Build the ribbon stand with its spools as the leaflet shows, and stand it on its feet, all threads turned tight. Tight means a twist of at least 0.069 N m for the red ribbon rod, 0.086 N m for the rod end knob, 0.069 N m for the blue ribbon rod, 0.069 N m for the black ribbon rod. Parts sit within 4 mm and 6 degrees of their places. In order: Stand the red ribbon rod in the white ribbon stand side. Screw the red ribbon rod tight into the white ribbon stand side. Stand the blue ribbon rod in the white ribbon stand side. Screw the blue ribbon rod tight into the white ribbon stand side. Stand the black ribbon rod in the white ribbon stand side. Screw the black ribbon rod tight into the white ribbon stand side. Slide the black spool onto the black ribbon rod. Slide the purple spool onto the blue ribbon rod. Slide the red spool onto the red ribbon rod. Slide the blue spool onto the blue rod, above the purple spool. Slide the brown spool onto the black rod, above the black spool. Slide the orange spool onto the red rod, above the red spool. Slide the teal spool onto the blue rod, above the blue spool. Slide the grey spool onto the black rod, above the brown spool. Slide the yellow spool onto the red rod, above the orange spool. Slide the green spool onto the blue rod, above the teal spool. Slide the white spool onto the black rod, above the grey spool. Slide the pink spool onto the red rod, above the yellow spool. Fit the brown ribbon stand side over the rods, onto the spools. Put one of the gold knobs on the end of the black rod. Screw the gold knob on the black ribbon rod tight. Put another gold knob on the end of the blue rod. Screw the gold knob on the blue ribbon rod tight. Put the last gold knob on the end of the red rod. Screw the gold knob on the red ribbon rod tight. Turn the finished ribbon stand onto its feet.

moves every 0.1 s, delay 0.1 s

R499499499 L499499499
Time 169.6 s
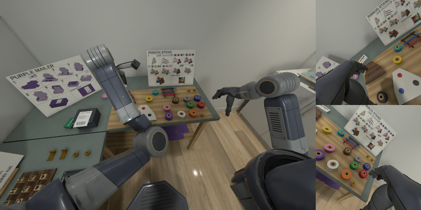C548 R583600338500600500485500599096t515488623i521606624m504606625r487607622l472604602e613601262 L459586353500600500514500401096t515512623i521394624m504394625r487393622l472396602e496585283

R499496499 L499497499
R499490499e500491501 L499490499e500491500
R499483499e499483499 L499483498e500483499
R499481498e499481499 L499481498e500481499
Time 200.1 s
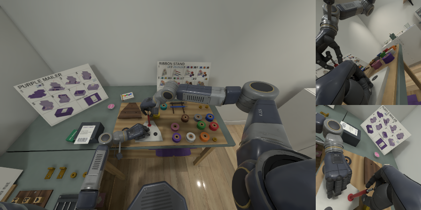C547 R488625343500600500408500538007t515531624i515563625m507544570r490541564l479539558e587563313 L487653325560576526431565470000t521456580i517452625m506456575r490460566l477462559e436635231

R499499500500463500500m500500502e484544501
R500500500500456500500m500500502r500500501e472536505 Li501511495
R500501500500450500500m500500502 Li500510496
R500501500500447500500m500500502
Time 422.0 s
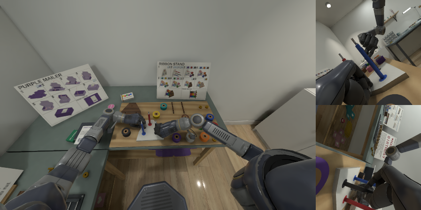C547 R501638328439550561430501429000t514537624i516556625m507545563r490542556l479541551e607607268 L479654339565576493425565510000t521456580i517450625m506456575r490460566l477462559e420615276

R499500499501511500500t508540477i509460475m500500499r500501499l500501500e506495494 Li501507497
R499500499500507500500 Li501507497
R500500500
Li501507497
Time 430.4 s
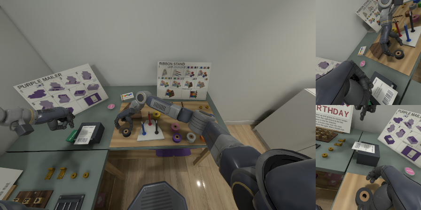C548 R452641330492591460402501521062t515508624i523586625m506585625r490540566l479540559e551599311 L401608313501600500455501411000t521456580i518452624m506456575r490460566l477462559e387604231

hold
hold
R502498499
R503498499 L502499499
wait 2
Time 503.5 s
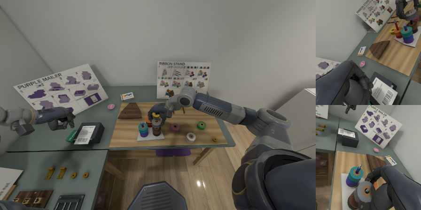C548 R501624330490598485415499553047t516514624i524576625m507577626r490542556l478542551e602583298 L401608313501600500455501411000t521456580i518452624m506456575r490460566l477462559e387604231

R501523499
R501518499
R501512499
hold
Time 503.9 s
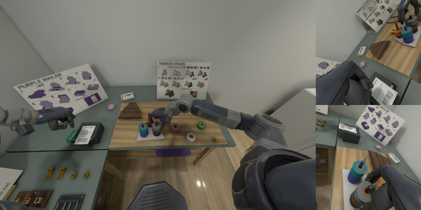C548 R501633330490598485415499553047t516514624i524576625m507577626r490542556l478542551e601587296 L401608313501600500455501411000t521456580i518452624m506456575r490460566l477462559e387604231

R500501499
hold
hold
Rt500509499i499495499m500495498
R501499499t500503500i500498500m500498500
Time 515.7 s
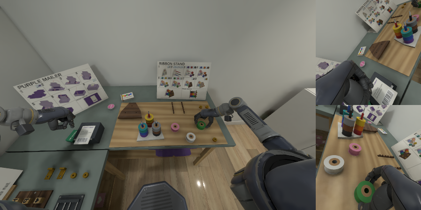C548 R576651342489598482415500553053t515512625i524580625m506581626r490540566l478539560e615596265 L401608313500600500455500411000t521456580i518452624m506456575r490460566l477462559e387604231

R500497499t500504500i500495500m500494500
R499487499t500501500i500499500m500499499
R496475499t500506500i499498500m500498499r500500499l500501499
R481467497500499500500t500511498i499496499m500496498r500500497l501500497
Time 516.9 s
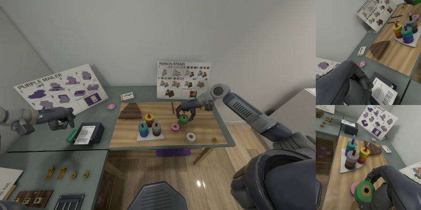C548 R538624337491598482411501546047t515515624i524577625m506576626r490540560l479540554e615586278 L401608313500600500455500411000t521456580i518452624m506456575r490460566l477462559e387604231

R446474491500498500500e481484537
R446475491500497500500r500501498l500501498e477482538
R447475491500497501500e471482538
R447475490500497501500e468482536
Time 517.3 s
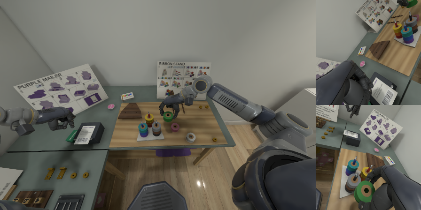C548 R514613333492598481409501542047t515515624i524577625m506576626r490541558l478541552e607578294 L401608313500600500455500411000t521456580i518452624m506456575r490460566l477462559e387604231

R447475490501497501500r500501499e464482534
R448480491e460483531
R453487492500498500500e463488525
R467505494500498500500e474498515
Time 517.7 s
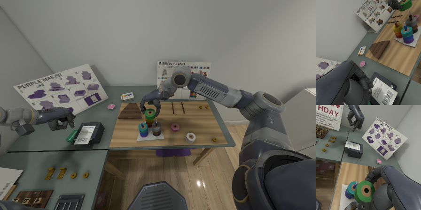C548 R490603330492598481408500539047t515515624i524577625m506576626r490543556l478542551e592570309 L401608313500600500455500411000t521456580i518452624m506456575r490460566l477462559e387604231

R482521496e485509506
R494526498e496515500
R501522499e502514497
R503512499e501507498
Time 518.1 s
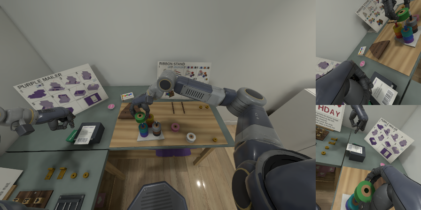C548 R480609328493598481407501537047t515515624i524577625m506576626r490543556l478542551e584572313 L401608313501600500455501411000t521456580i518452624m506456575r490460566l477462559e387604231

R501503499
R501500499
hold
hold
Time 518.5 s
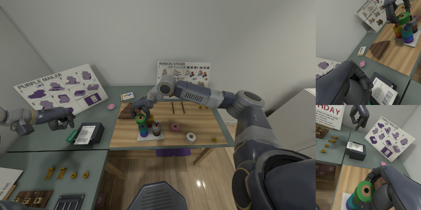C548 R480613328493598481407500537047t515515624i524577625m506576626r490543556l478542551e584574313 L401608313501600500455501411000t521456580i518452624m506456575r490460566l477462559e387604231

hold
R502499499
hold
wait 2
R502507499
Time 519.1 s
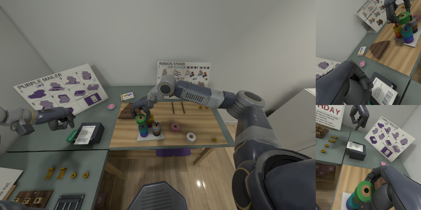C548 R480613328493598481407500537047t515515624i524577625m506576626r490543556l478542551e584574313 L401608313501600500455501411000t521456580i518452624m506456575r490460566l477462559e387604231

R503514499
R502516499
R501514499
R501511499
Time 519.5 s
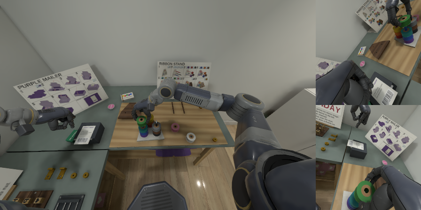C548 R481618328493598481407500537047t515515624i524577625m506576626r490543556l478542551e585577312 L401608313501600500455501411000t521456580i518452624m506456575r490460566l477462559e387604231

R501509499
R501505499
hold
hold
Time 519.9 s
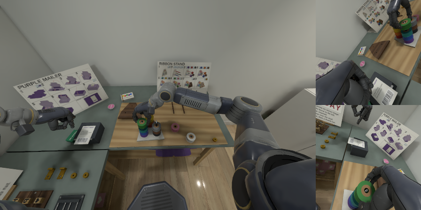C548 R481622328493598481407500537047t515515624i524577625m506576626r490543556l478542551e585579311 L401608313501600500455501411000t521456580i518452624m506456575r490460566l477462559e387604231

R501506499e500500500
R501512499
R501513499
R501510499
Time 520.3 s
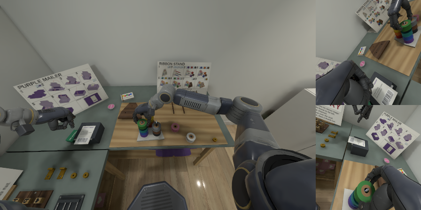C548 R481624328493598481407500537047t515515624i524577625m506576626r490543556l478542551e585580311 L401608313501600500455501411000t521456580i518452624m506456575r490460566l477462559e387604231

R501505499
hold
hold
Rt501509499i499495499m500495498
Rt500503500i500498500m500498500
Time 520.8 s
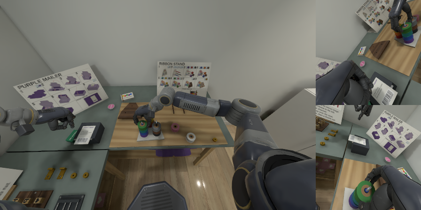C548 R481627328493598481407500537047t515515624i524577625m506576626r490543556l478542551e585581310 L401608313501600500455501411000t521456580i518452624m506456575r490460566l477462559e387604231

Rt500499500i500501500m500501500
R501497499t500498500i500502500m500502500
R501487499t500497500i500504500m500504500
R503475499t500496500i500504500m500504500
R513464498t500495500i500506500m500507500r500499502l501498502e510481500
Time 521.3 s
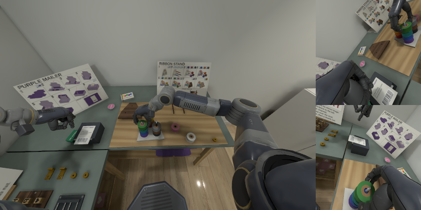C548 R481626328493598481407500537051t515512624i524578625m506578626r490543556l478542551e585581311 L401608313501600500455501411000t521456580i518452624m506456575r490460566l477462559e387604231

R526461496500502500500t500497500r500498506l501498505e522480493
R543476495500503500500r500499505l500499504e536492480
R555495494500503500500r500499503l500499503e544505468
R560504493500504500500r500500502l500500502e545510459
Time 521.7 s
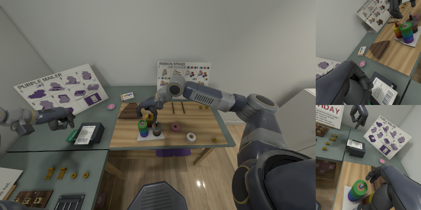C548 R492612327492598482408500540062t515508624i524585625m506585626r490541561l479540555e595574307 L401608313501600500455501411000t521456580i518452624m506456575r490460566l477462559e388604231

R561506493499504500500r500500502e543510453
R560507493499504500500r500500502l500500502e538511449
R560507493499504500500r500500502e531512447
R560507493499503500500r500500502l500500502e525511447
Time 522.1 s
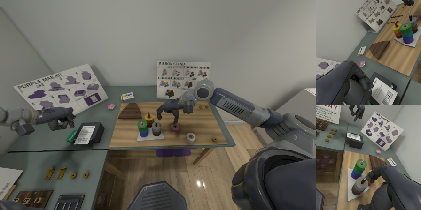C548 R518614324490598482411500545062t515508624i524585625m506585626r490541563l478539557e613579286 L401608313501600500455501411000t521456580i518452624m506456575r490460566l477462559e387604231

R559508493500503500500e518510448
R554514494500503499500r500499501l501500501e512510453
R546520495499503499500r500499501e506511461
R533525496e501513471
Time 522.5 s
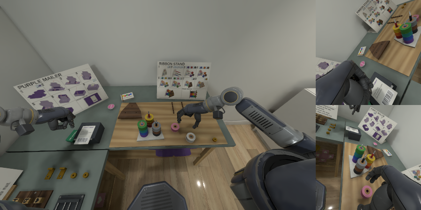C548 R543618322489598483413499550062t515508624i524585625m506585626r490541565l478539559e621584262 L401608313500600500455501411000t521456580i518452624m506456575r490460566l477462559e387604231

R520529497500501500500e498514479
R510532499
R505532499500501499500
R502528499
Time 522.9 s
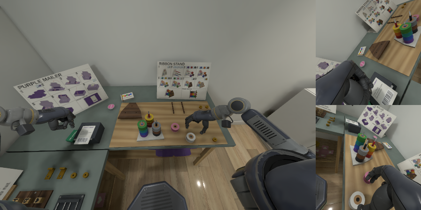C548 R553630321488598482415499552062t515508624i524585625m506585626r490540566l479539559e621590252 L401608313500600500455500411000t521456580i518452624m506456575r490460566l477462559e387604231

R500522499
R500512499
hold
hold
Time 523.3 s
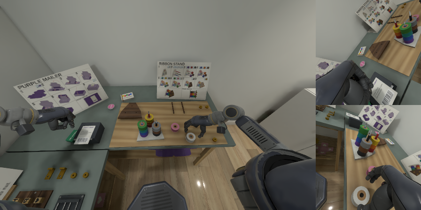C548 R553640321489598482415500553062t515508624i524585625m506585626r490540566l479539559e619595250 L401608313500600500455500411000t521456580i518452624m506456575r490460566l477462559e387604231

hold
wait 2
R499500499
hold
hold
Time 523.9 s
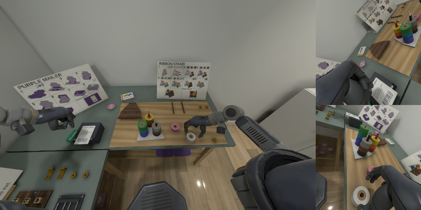C548 R553640321489598483415500553062t515508624i524585625m506585626r490540566l479539559e619595250 L401608313500600500455500411000t521456580i518452624m506456575r490460566l477462559e387604231

R500499500
hold
R500501499
R500512499e499502500
R500522500
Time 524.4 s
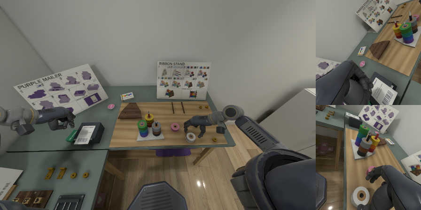C548 R553640321489598482415500553062t515508624i524585625m506585626r490540566l479539559e619595251 L401608313500600500455500411000t521456580i518452624m506456575r490460566l477462559e387604231

R500525501
R500521500
R500512499
hold
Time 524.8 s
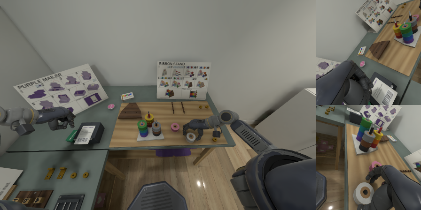C548 R553650321489598482415500553062t515508624i524585625m506585626r490540566l479539559e617599250 L401608313500600500455500411000t521456580i518452624m506456575r490460566l477462559e387604231

R500500499
hold
Rt500505500i499496500m500496500
Ri499495500m500495500
Rt500505500i500495500m500495500
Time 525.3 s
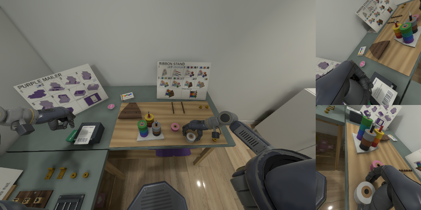C548 R553651321489598482415500553059t515510624i524583625m506584626r490540566l479539559e616599250 L401608313500600500455500411000t521456580i518452624m506456575r490460566l477462559e387604231

Rt500505500i500495500m500495500
Ri500495500m500495500
Rt500504500i500495500m500494500
R500497499t500501500i500499500m500499500
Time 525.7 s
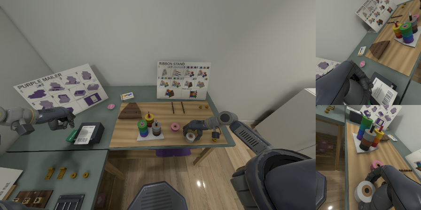C548 R553651321489598483415500553050t515513624i524578625m506578626r490540566l479539559e616599250 L401608313500600500455500411000t521456580i518452624m506456575r490460566l477462559e387604231

R497487500t500506500i500498500m500498499r500500499
R491476501t501511499i499497500m500497499r500500497l500500497
R475467503t501513498i499495499m500495498e504488522
R460463506t501513498i499493499m500493498r500500497e502486536
